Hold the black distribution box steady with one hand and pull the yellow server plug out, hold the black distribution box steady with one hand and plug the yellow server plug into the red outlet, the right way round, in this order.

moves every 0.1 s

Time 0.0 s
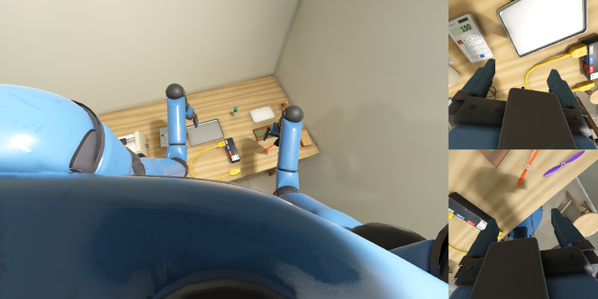C567 R568679341500600500596500473094e561644265 L451679367500600500596500473094e454645291

R500500500500500500478 L500500500500500500460
R492500501500498500500 L506500497501503499460
R481500503500495500500 L515500494504508496460
R468502505500492500500 L524502490507513494500
R456504507500489500500 L532506486508517492467
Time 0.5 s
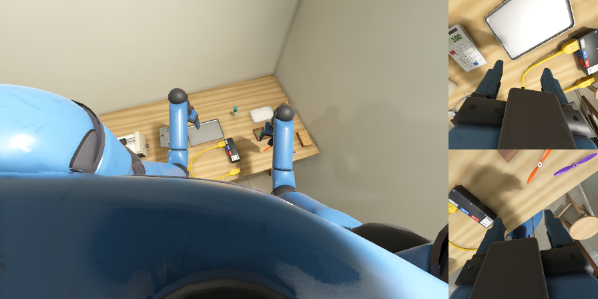C567 R558680343500600500598500482072e559644266 L458680364507600507591497459061e454647286

R450507507500488500500 L536510484509520490500
R450511507500487501500 L536515485510521490500
R452516508500487501500 L534520486510521490500
R454521508500487500500 L532523487510521489500
R456525507501487500500 L529527489510520489500
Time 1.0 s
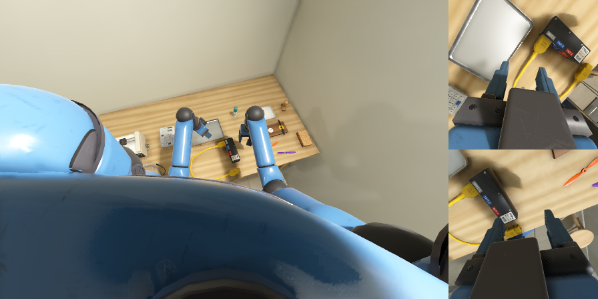C567 R531689347501600499600499507072e551642270 L477690356530594518567492426050e455649269

R459530506501487501500 L525530490510520490500
R464535506500487501500 L522533491510521490500
R468539506500487501500 L519535492510521490500
R475536505501489501500 L514530493509517491500
R484528503501492501500 L510523496507513493500
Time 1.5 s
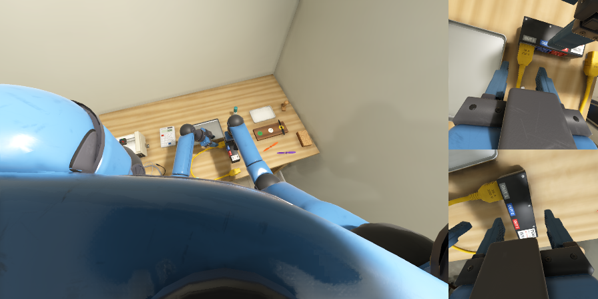C567 R514708349500600500596500529072e544639275 L488707352552583519536498407050e455649262

R492516501500495500500 L505513498504508496500
R497506500 L502504499
hold
L500500499
hold
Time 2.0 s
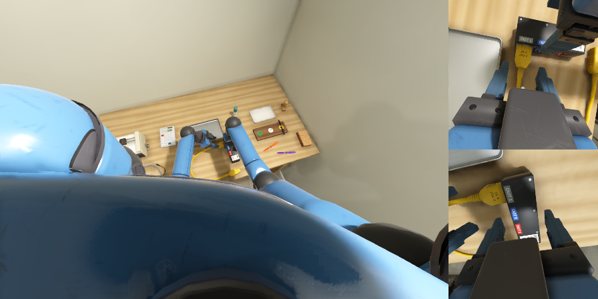C567 R512710349500600500595500532072e542638277 L489710352555582518531500405050e455649262

R500504500 L501502501
R500511500 L504506502
R500517501 L505510501
R500520501 L504513501500499500500
R500518500 L502513500
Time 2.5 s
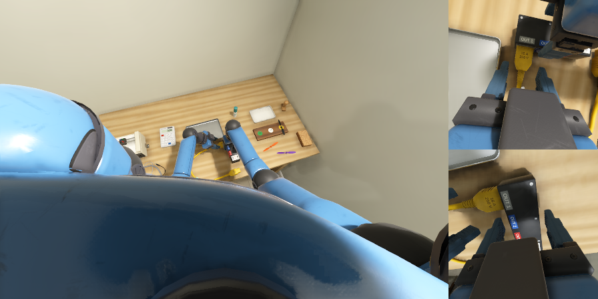C567 R512718349500600499595500532072e541637279 L491714352554582518532500405050e455649263

R500513500 L501509500
R500507500 L500505500
hold
hold
hold
R500500499500499500460
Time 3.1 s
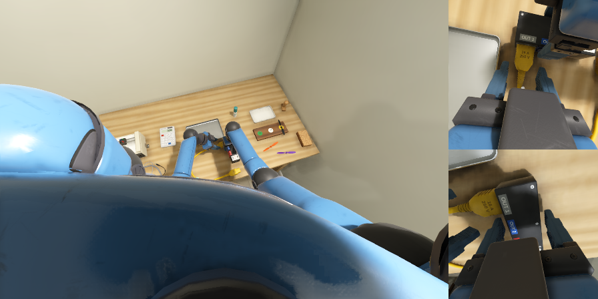C567 R512721350500600500595500532072e541636280 L491717353554582518532500405050e455649264

R500500500500499500460 L502503500
R500500500500500500460 L505506501
R500500500500500500460 L507509502
R500500500500500500460 L507511503
R500500500500500500490 L508511502
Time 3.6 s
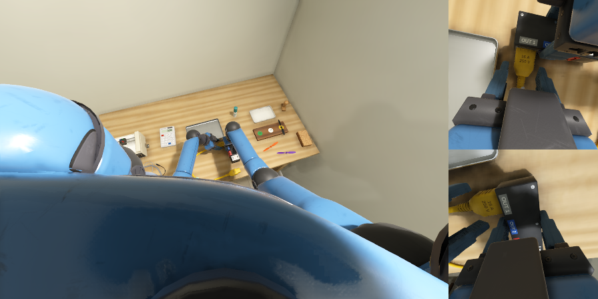C567 R512721350500600500595500533056e541636280 L494721354554582518532500405050e455649266

R500500500500500500490 L508511502
R500500500500500500490 L506509502
L504506501
L502503500
hold
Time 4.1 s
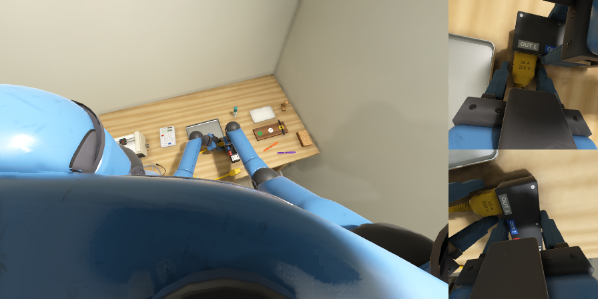C567 R512721350500600500595500533056e541636280 L496725354554582518532500405050e455649269

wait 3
L500500500500500500460
L500500500500500500460
L500499500500500500460
hold
L500500500500500500463
hold
L499500499
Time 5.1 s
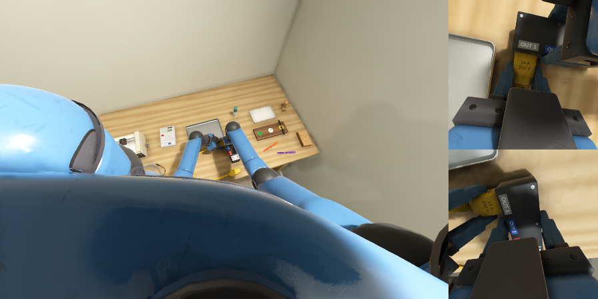C567 R512721350500600500595500533056e541636280 L496725354554582519532500405035e455649269

R501500500501501499500 L497500499
R502500501501502499500 L495500498
R504500501501503498500 L493500497500500501500
R506500501501504497500 L491500497
R507500502 L490500496
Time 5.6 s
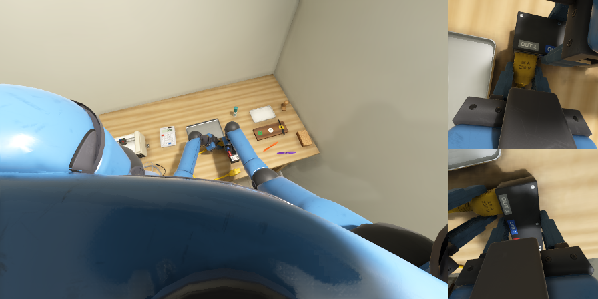C567 R511721349500600500595500532056e541636280 L495725354555581519532500405035e455649268

R510500502501505496500 L489500496499500502500
R511500503502506495500 L488500495
R512500503 L487500495
L488500495
R501500500500500499500 L493500497500500501500
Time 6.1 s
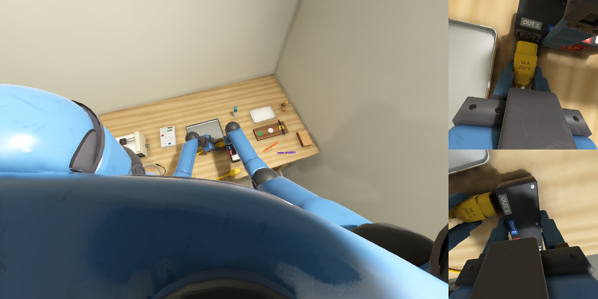C567 R514721350503600501596496527056e541636280 L491725353554582518532500405035e455649267

R498500499500497501500 L495499498
R496500498499496502500 L495499499500500499500
R496500498499497502500 L495500498
R497500499499498502500 L496500498
R498500499
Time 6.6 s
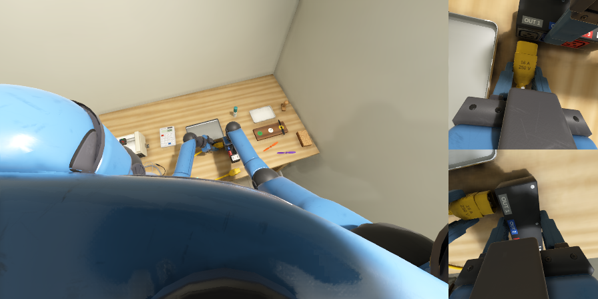C567 R513721350500600500595500532056e541636280 L488725352554582518532500405035e455649266

hold
hold
hold
R499500501500501500500 L502500495500501500500
R499500503500502500500 L503500490500502500500
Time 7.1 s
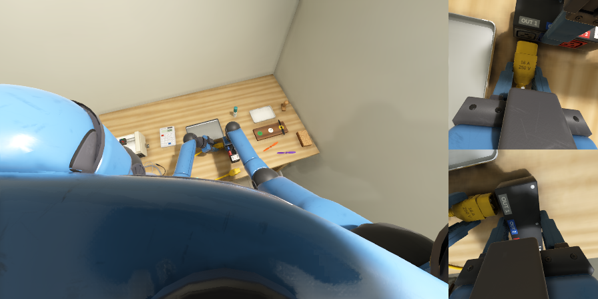C567 R512721350500600500595500532056e541636280 L489725351554582518532500405035e455649265

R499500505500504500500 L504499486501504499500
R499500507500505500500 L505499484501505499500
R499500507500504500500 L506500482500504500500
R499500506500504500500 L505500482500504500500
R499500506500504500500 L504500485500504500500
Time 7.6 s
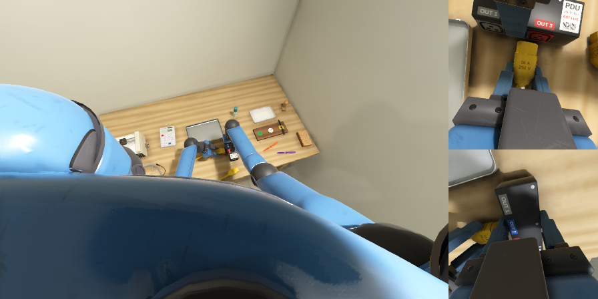C567 R512721353500600500597500524056e539633284 L492725341556582514524500403035e454649258

R499500504500503500500 L503500490
R500500502 L502500495
L501500498500501499500
hold
hold
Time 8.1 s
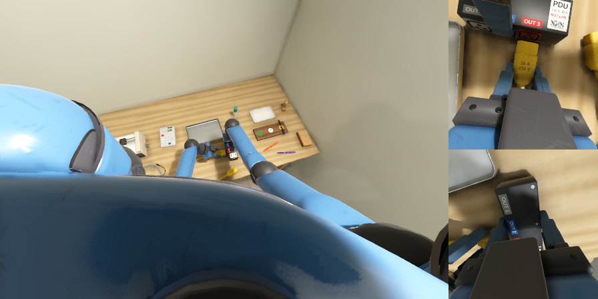C567 R512721354500600500598500522056e539632285 L492725339556582513522501402035e454649257

L501500500499500503500
L503499501498500506500
L504499501498500507500
L504499501499500507500
L504499501499500504500
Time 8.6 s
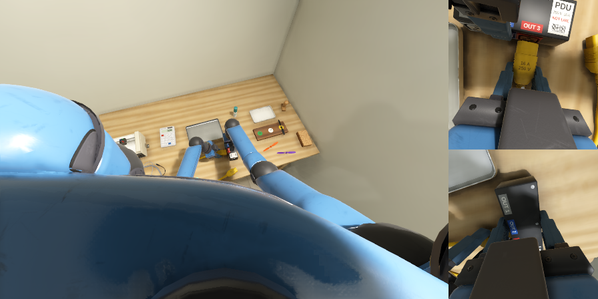C567 R511721354500600500598500522056e539632285 L494725339547588511522500402035e454649258

L505499501
L505500501500500500500
L505500501
L506499501
L506499501
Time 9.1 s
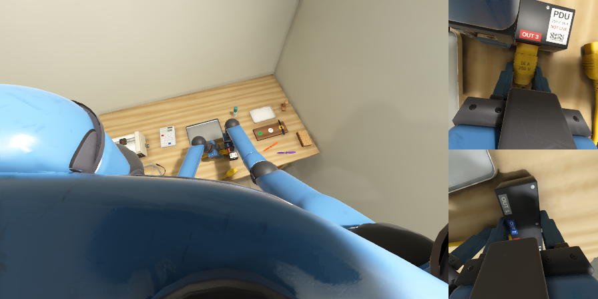C567 R512721354500600500597500522056e539632285 L497725340546588511522500402035e454649259

hold
hold
hold
R498500500500501501500 L507499501
R497500499500502502500 L512499502
R495500499500503503500 L514499503
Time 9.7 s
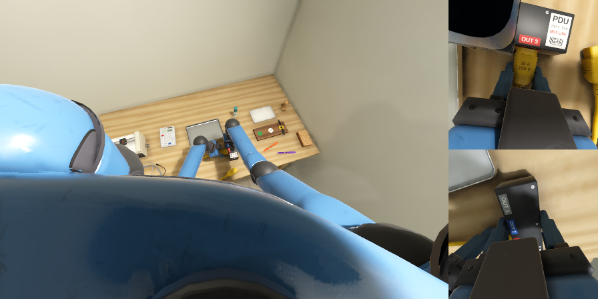C567 R512721354500600500597500522056e539632285 L499724340546588511522500403035e454649260

R494499499499504503500 L513500503500501498500
R492500499499505504500 L514500503
R490500499499505505500 L516500504501500497500
R489500498499505505500 L516499504
R488500498500505505500 L514499504
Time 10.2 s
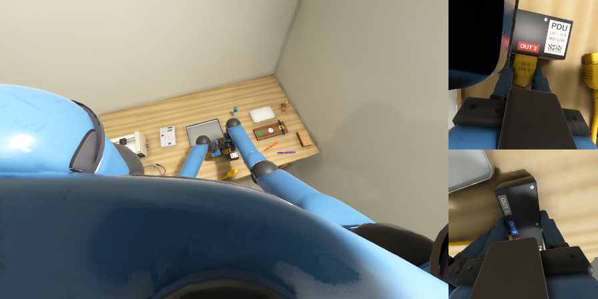C567 R513721354500600499598501521057e540632286 L502725341546588510523500403035e454649261

R488500498500505505500 L514499504
hold
hold
hold
R490500498500503504500 L508499503501501497500
R492500499500501503500 L504499502
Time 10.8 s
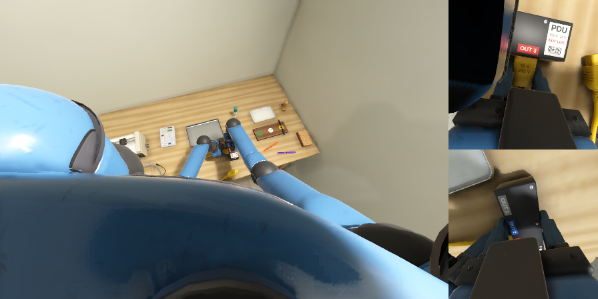C567 R513721354500600500598500520057e540632285 L502725341546588510523500403035e454649262

R494500499500500502500 L500499501501501498500
R496500500500499500500 L497499500
R498500500501499499500 L495499500500501499500
R501500500501498499500 L494499499
L495499498500500500500
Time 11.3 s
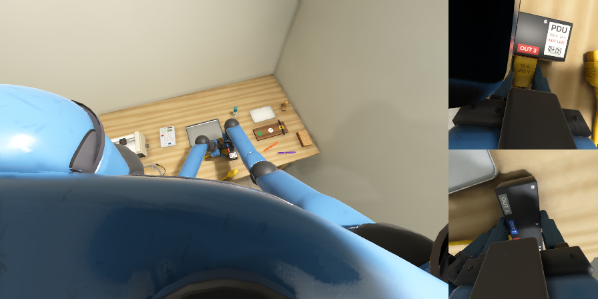C567 R511721354500600500598500522056e539632285 L501725341546588510521500402035e454649261

R504500500
hold
hold
R503500500500499499510 L499499499500500500512
R502500500500500500509 L501499500
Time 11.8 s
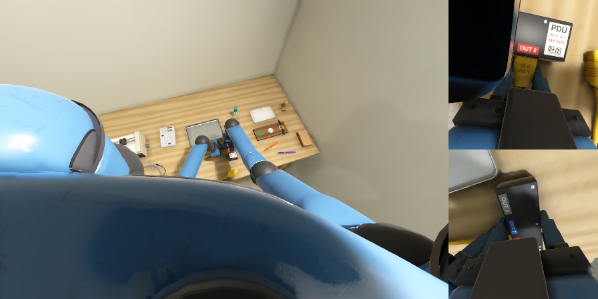C567 R511721354500600500597500522056e539632285 L501725341546588510522500402035e454649261

hold
R501498500 L500498499
R501491500 L497492498
R500483500 L492483498
R500476499 L487472497
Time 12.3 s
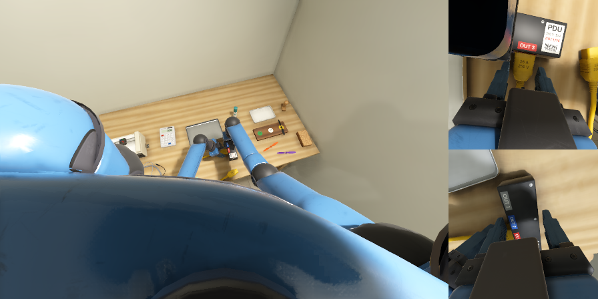C567 R511716354500600500597500522065e540634283 L498719340546588510522500402047e453649259

R500473499 L484463497
R500471500 L485458497
R500471500 L487458497
R500471500 L490464498
R500474500 L494473499
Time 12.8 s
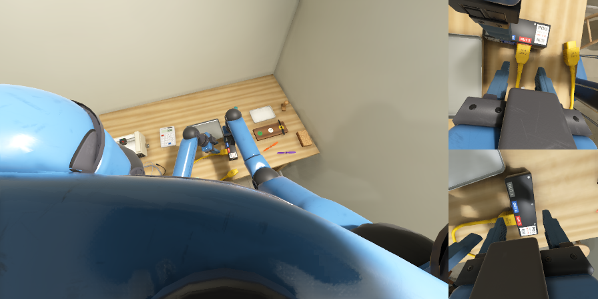C567 R511700354500600500597500522065e541636280 L491698339546588511522500402047e453648254

R500484500 L497485499
hold
hold
hold
hold
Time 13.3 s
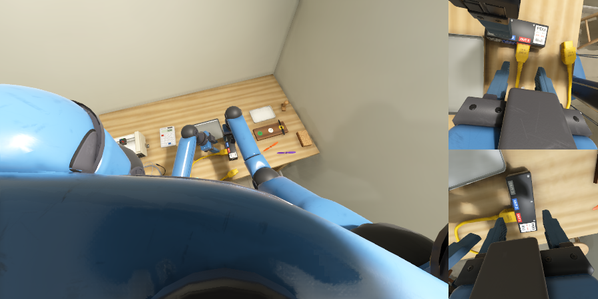C567 R511697354500600500597500522065e541636280 L491696339546588510522500402047e453648253

hold
L500499500
hold
hold
hold
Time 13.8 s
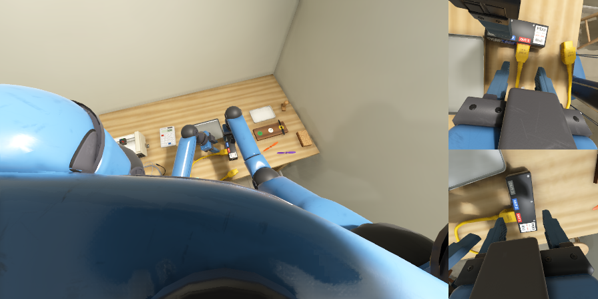C567 R511697354500600500597500522065e541636280 L491696339546588510522500402047e453648253

done
